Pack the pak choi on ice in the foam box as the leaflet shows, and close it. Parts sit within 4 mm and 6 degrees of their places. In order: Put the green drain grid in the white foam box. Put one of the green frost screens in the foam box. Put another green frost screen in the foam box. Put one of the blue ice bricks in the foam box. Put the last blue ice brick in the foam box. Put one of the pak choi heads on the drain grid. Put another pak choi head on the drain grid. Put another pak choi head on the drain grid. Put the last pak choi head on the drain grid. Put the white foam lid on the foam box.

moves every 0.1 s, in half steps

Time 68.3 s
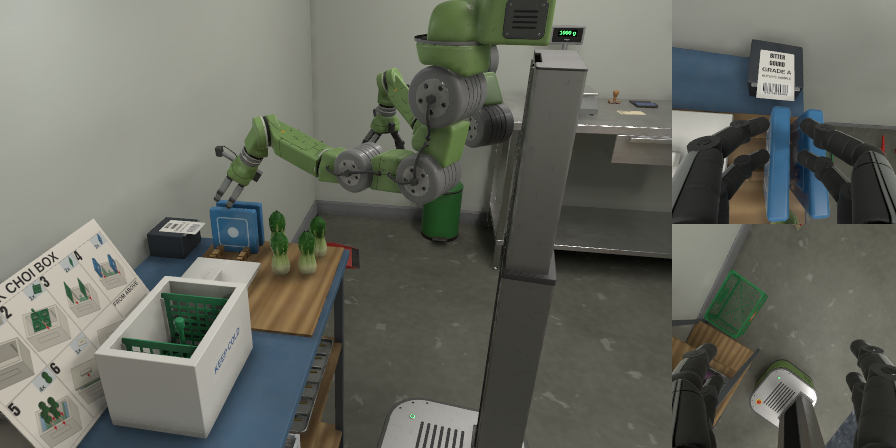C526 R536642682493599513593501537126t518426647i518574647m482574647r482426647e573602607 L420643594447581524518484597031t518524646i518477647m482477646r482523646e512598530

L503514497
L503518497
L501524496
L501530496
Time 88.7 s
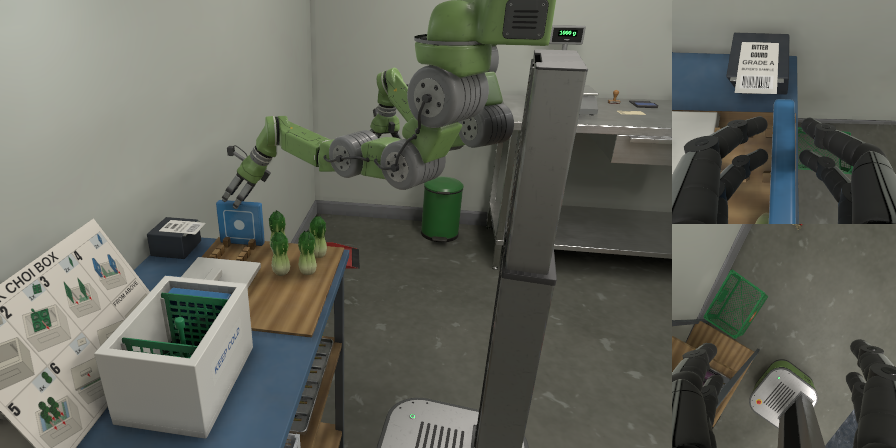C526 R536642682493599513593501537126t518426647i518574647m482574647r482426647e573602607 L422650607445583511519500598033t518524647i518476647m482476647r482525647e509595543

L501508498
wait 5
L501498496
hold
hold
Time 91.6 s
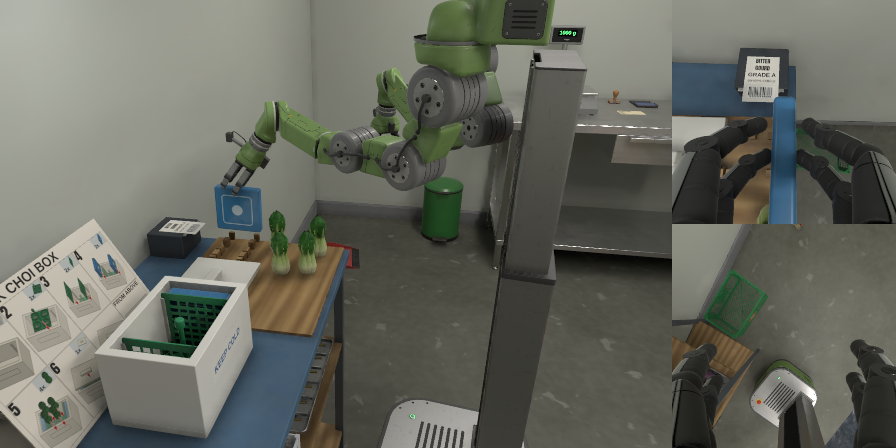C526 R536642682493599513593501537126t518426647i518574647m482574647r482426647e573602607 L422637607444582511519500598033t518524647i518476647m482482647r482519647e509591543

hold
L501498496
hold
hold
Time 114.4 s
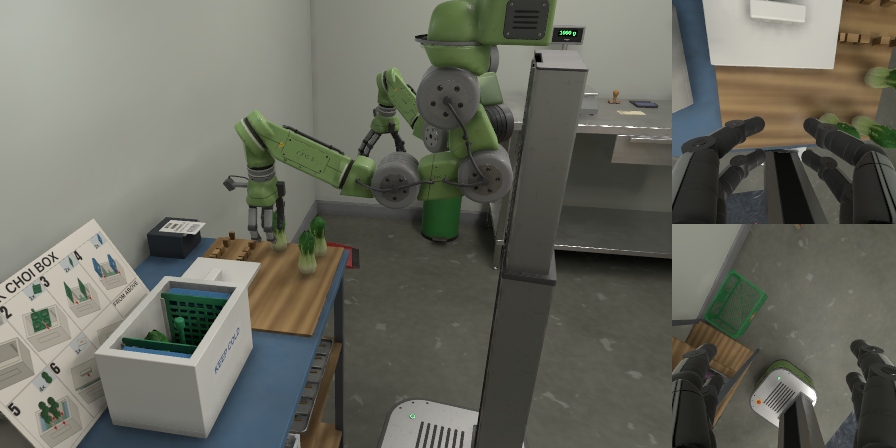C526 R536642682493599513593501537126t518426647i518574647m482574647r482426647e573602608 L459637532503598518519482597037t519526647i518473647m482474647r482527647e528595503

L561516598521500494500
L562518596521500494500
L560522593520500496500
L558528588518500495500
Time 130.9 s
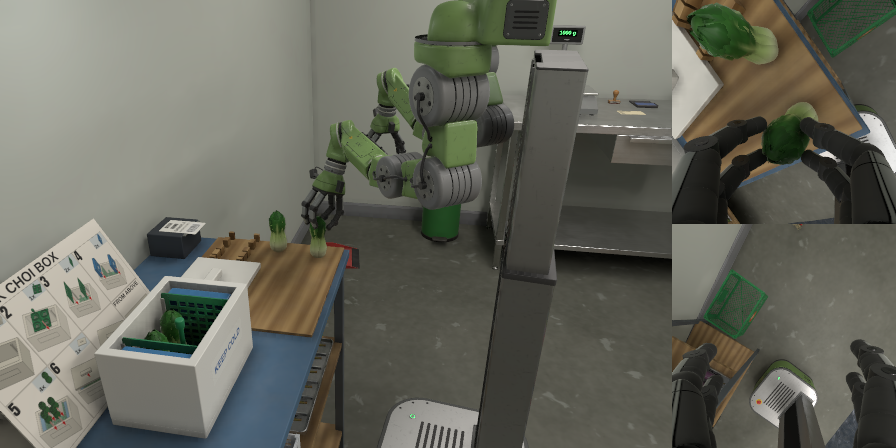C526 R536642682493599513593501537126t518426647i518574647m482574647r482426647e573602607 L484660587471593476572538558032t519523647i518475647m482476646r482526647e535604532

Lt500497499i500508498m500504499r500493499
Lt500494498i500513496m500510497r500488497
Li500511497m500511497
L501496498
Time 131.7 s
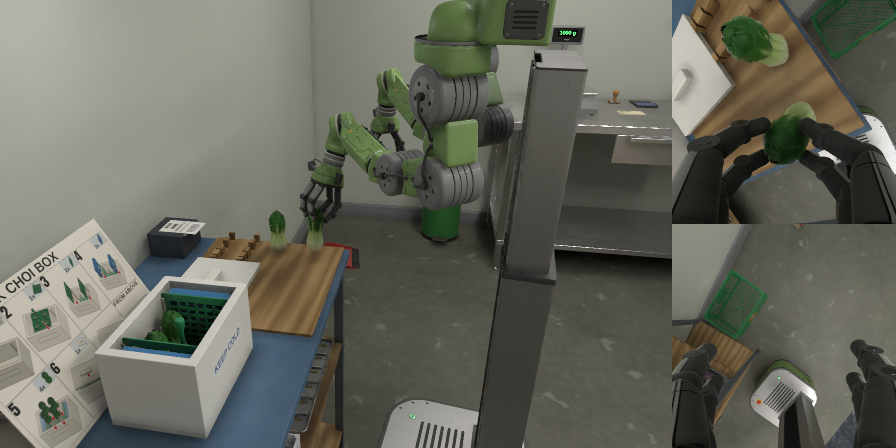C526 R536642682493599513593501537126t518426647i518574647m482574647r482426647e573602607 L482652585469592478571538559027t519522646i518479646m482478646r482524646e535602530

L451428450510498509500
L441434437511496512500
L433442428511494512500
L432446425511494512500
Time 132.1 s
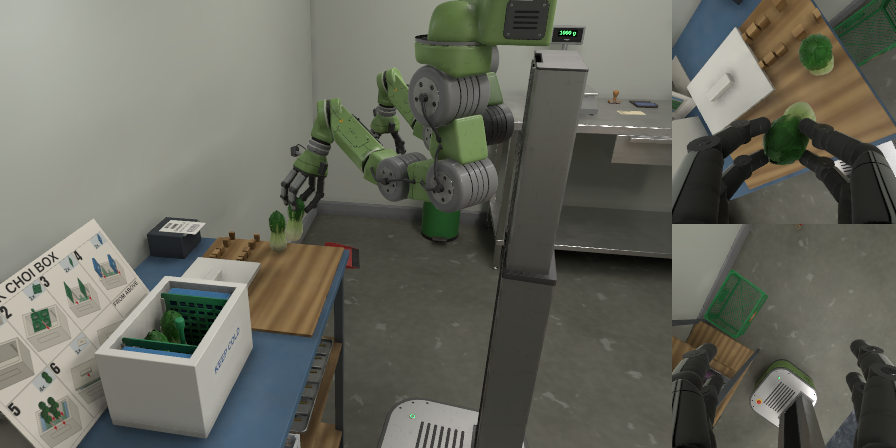C526 R536642682493599513593501537126t518426647i518574647m482574647r482426647e573602607 L469639573463591484566538565027t518522646i518479646m482478646r482524646e535601522

L433452422510494514500
L436454418510494514500
L439458415508492513500
L440460413509490511500
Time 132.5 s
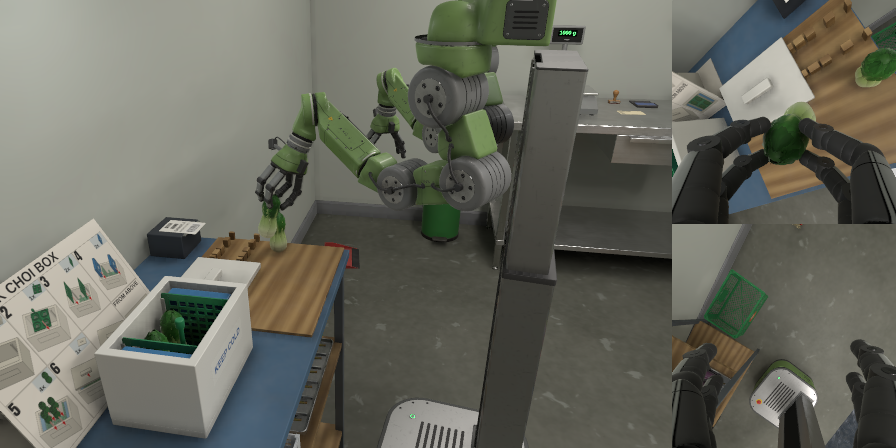C526 R536642682493599513593501537126t518426647i518574647m482574647r482426647e573602608 L455629556455589489559539571027t518522646i518479646m482478646r482524646e535602513

L443464410507490511500
L444466406505490510500
L449468404503490509500
L454468401502488507500
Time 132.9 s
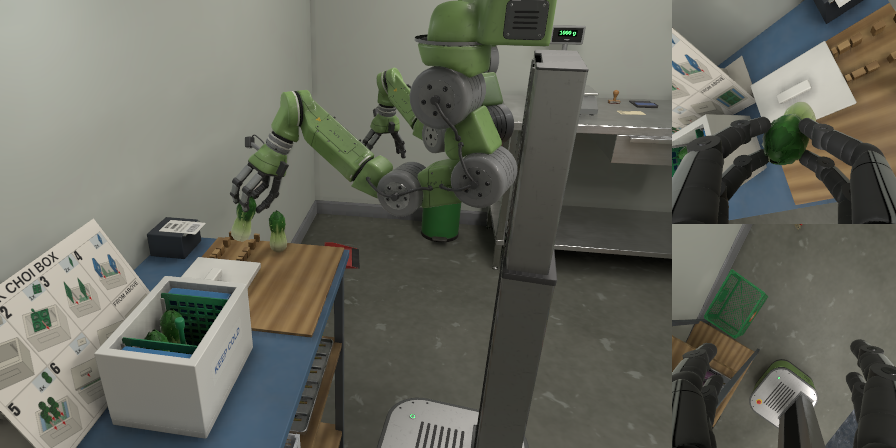C526 R536642682493599513593501537126t518426647i518574647m482574647r482426647e573602608 L444623537451586490552539576027t518522646i518479646m482478646r482524646e534602508

L459470399503486505500
L462474397501486504500
L466476397499486504500
L469476393499484502500
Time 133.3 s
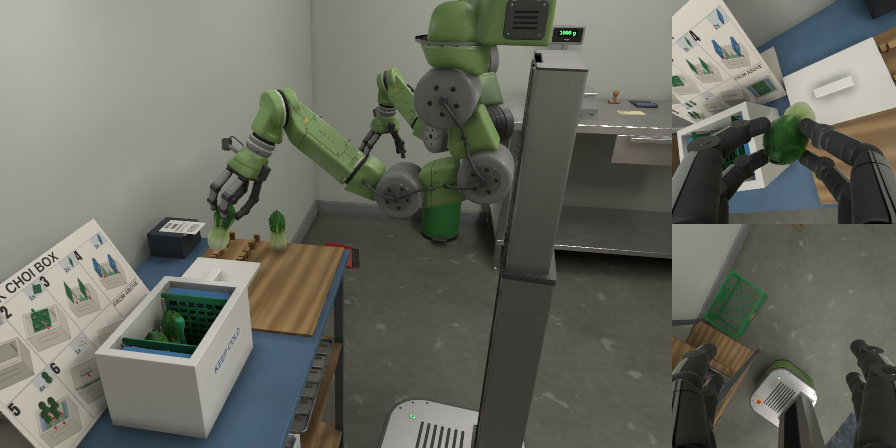C526 R536642682493599513593501537126t518426647i518574647m482574647r482426647e573602608 L435618515450586485543539581027t518522646i518479646m482478646r482524646e531601504

L474478391498484499500
L479482390499484497500
L483484389497482495500
L488486389496480494500
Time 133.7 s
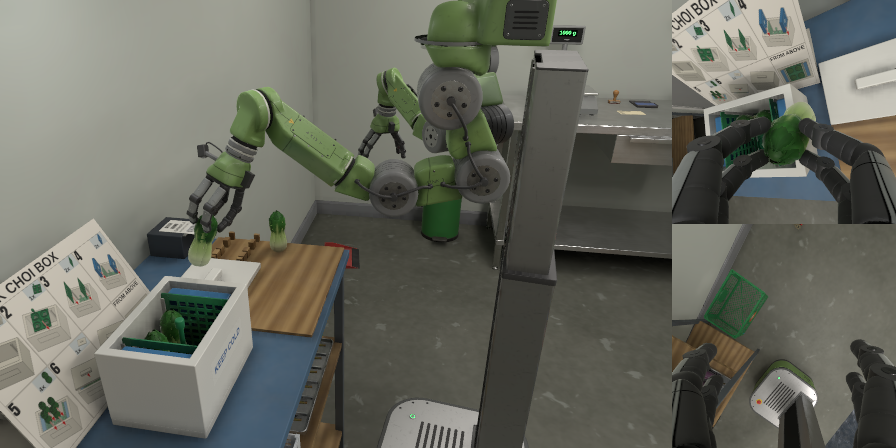C526 R536642682493599513593501537126t518426647i518574647m482574647r482426647e573602608 L431614492455587479534538586027t518522646i518479646m482478646r482524646e527599500

L491490390496480492500
L496494389497480491500
L503498387495480490500
L507502389495480488500
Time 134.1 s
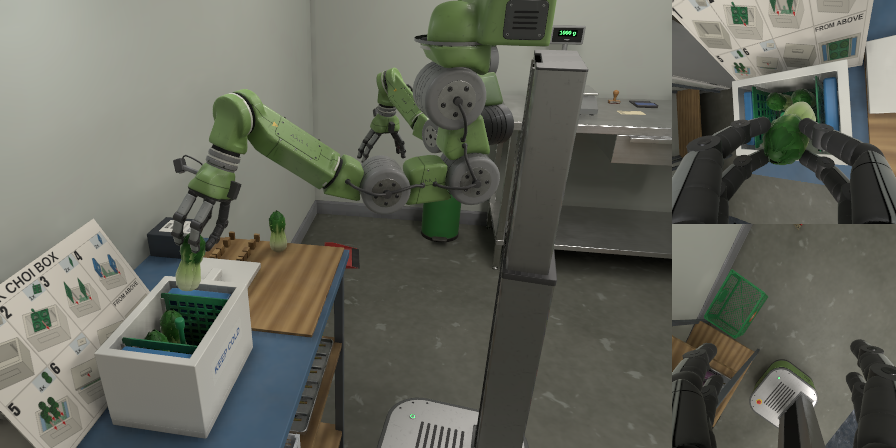C526 R536642682493599513593501537126t518426647i518574647m482574647r482426647e573602608 L430614469465589471524538589027t518522646i518479646m482478646r482524646e520595495

L509508394496482486500
L508512404496482486500
L509516425495486490500
L508512450496490492500
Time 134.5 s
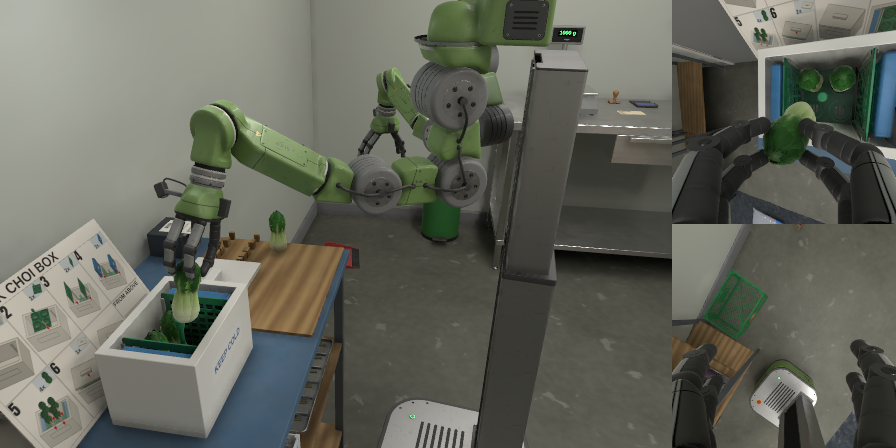C526 R536641682493599513593501537126t518426647i518574647m482574647r482426647e573602608 L432617450477591466518538591027t518521646i518479646m482478646r482524646e515592489

L505506477
L504500493
Lt500494498i499506499m499507498r499490497
hold
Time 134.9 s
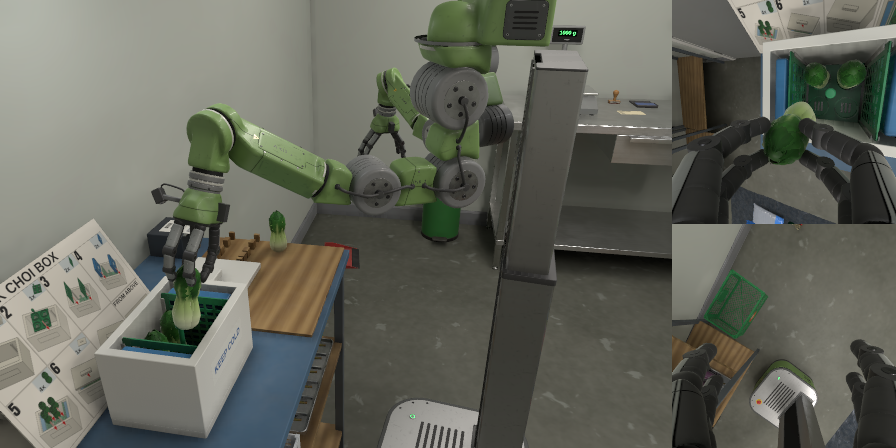C526 R536642682493599513593501537126t518426647i518574647m482574647r482426647e573602608 L433617448478591465517538591027t518521646i518479646m482478646r482523646e514592488

hold
hold
L500510506501498496500
L496524511502498492500
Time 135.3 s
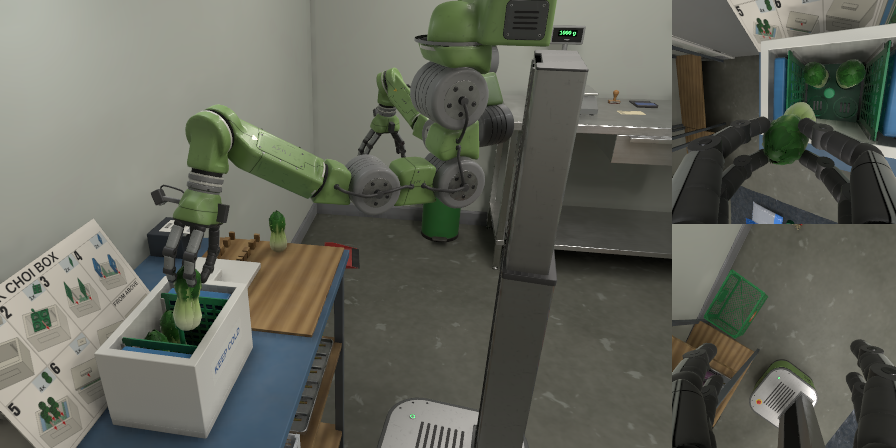C526 R536641682493599514593501537126t518426647i518574647m482574647r482426647e573602608 L432619449480592466517538591026t519521646i518479646m482478646r482523646e514592488

L489548509504496489500
L485572501505494485500t500495499i499507498m499507498r499491497
L486590498505494485500
L490598497504496489500
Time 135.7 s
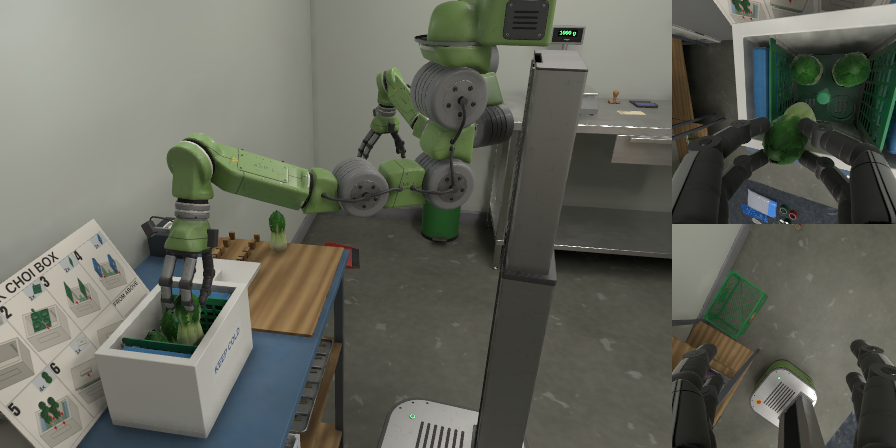C526 R536642682493599513593501537126t518426647i518574647m482574647r482426647e573602608 L429635450491594468517533593026t519521646i518478646m482478646r482523646e508593488

L497596497
L501588498
L503570499
L504550501
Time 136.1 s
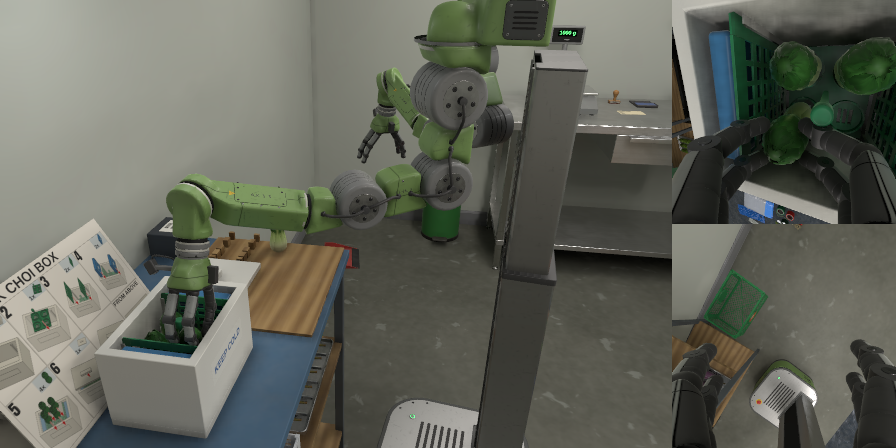C526 R536641682493599514593501537126t518426647i518574647m482574647r482426647e573602607 L429652449493595469517532593026t519521646i518478646m482478646r482523646e508599488

L502532501
L502524501500500500500
hold
L502504501
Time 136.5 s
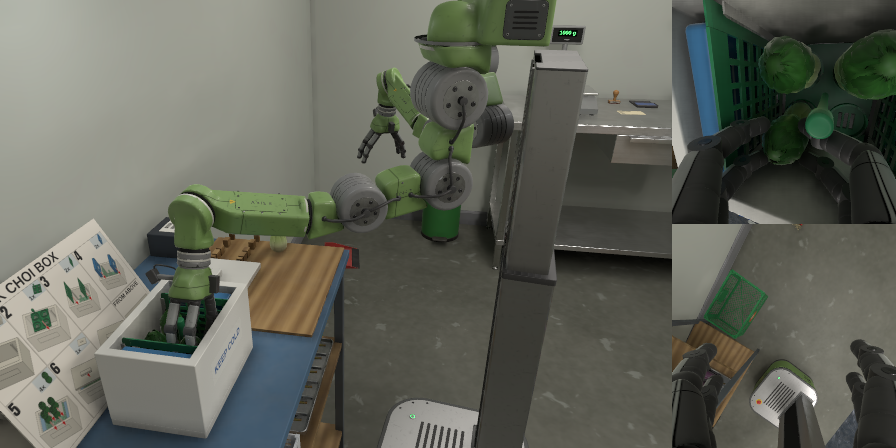C526 R536642682493599513593501537126t518426647i518574647m482574647r482426647e573602608 L429656450493595468517532593026t519521646i518478646m482478646r482522646e508601488

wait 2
Lt500498499i499504499m499504499r499496499
Lt500501500i500501500m500501500r500500501
Li500499500m500499500r500501500
Lt500502500i500498500m500498500r500502500
Lt500502500i500498500m500498500r500502500
Lt500503500i500498500m500498500r500503500
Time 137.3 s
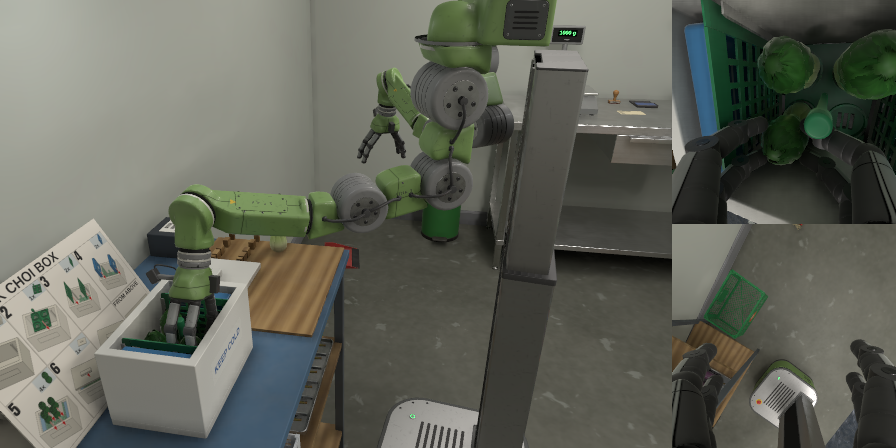C526 R536642682493599513593501537126t518426647i518574647m482574647r482426647e573602608 L429656450493595468517532593031t519523646i518476647m482476646r482524646e508601488

Li500498500m500498500
Lt500501500m500497500
Lr500499500
hold
L503488497
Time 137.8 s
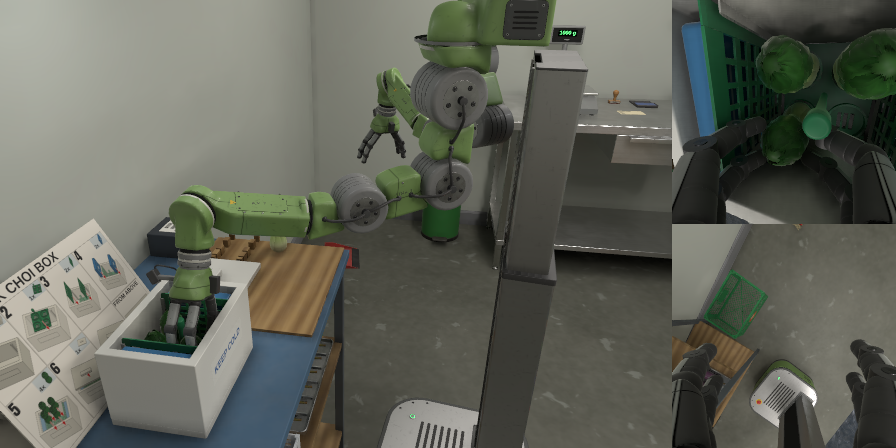C526 R536642682493599513593501537126t518426647i518574647m482574647r482426647e573602608 L429656450493595468517532593034t519525646i518475647m482475645r482526646e508601488

L503474497r500499500
L501456498m500497501
L501440498m500496501
L501438511503502503500t500501500i500498500m500498501
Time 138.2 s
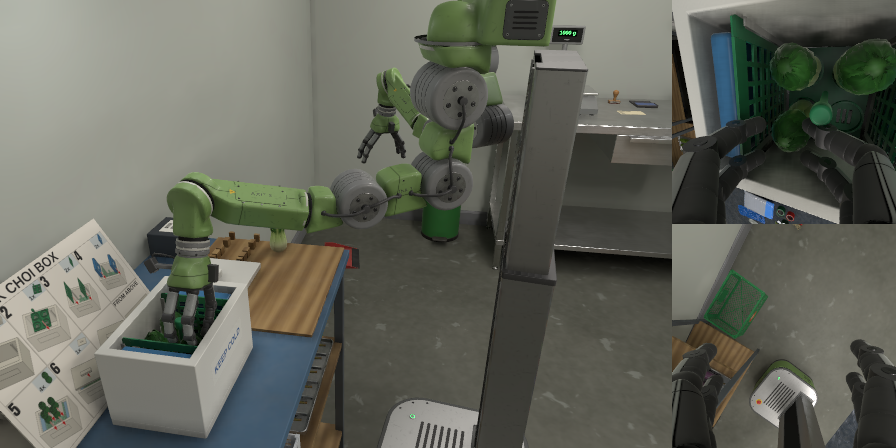C526 R536642682493599513593501537126t518426647i518574647m482574647r482426647e573602607 L429648449493595468517533593034t519525646i518474647m482473646r482525646e508598488

L500448532507504511500i500499500m500501500r500501500
L502458559512506516500
L501462587515508524500t499501500
L500466603520508528500
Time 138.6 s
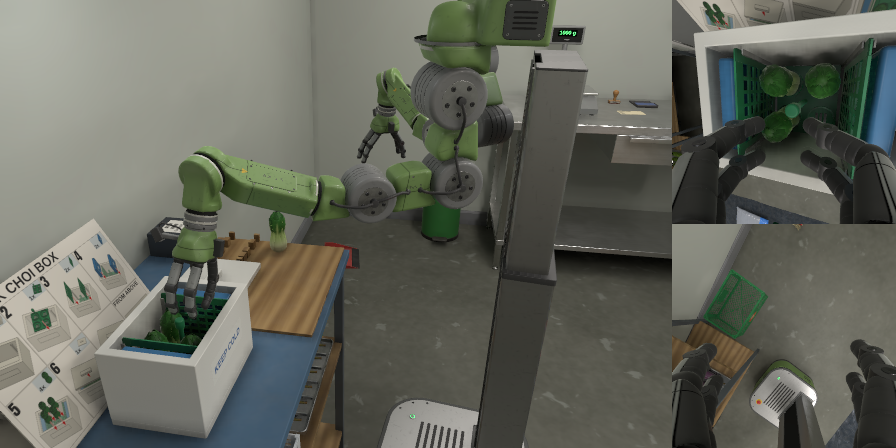C526 R536641682494599514593501537126t518426647i518574647m482574647r482426647e573602607 L428639461480595476518528594037t519526646i518473647m482473646r482526646e514597491

L503472608522508528500r500501501
L502476610522508524500
L504480611520506521500
L506484611521504519500
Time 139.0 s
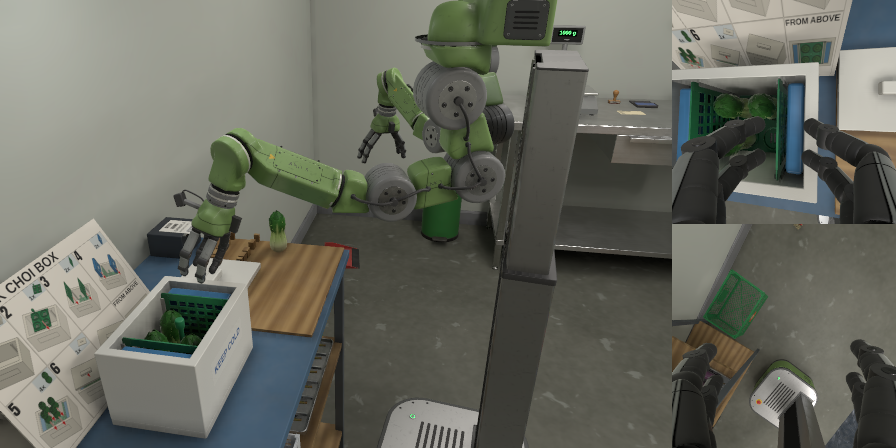C526 R536642682493599513593501537126t518426647i518574647m482574647r482426647e573602608 L428634484462592491518517597037t518526646i518473647m482473646r482527647e525599496

L510486612522502516500
L512486613522502511500
L514488612518502508500
L516492612519502506500
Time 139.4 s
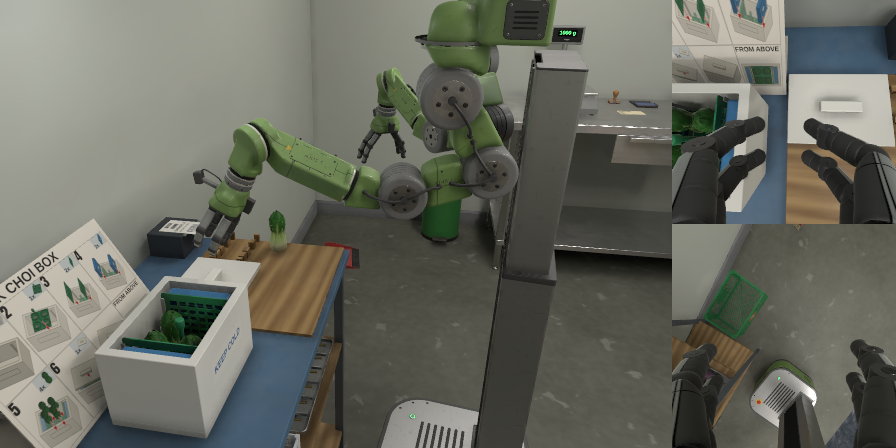C526 R536642682494599513593501537126t518426647i518574647m482574647r482426647e573602608 L430631508454589504518506598037t518526646i518473647m482474646r482527647e531600500

L517494611518500502500
L519494609518500497500
L521496610516502495500
L525502611516502490500
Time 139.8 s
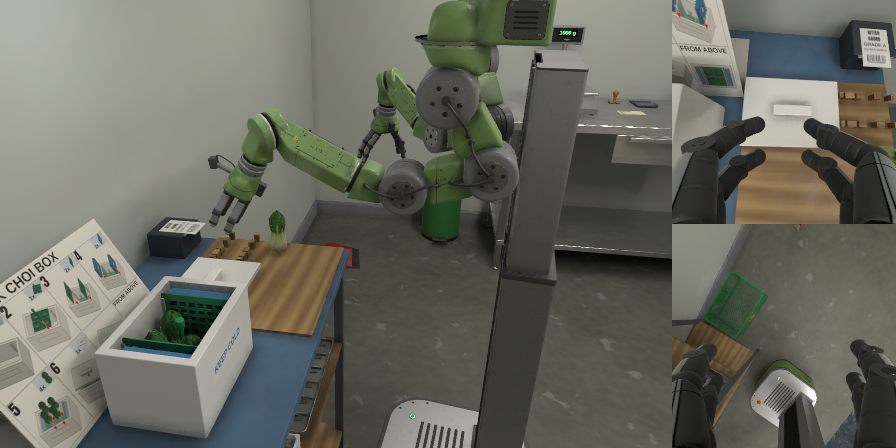C526 R536642682493599513593501537126t518426647i518574647m482574647r482426647e573602608 L433630532454588514519494598037t518526646i518473647m482474646r482527647e532599503

L526502609516502488500
L528504608516502484500
L531508607515504480500
L533512605514504477500
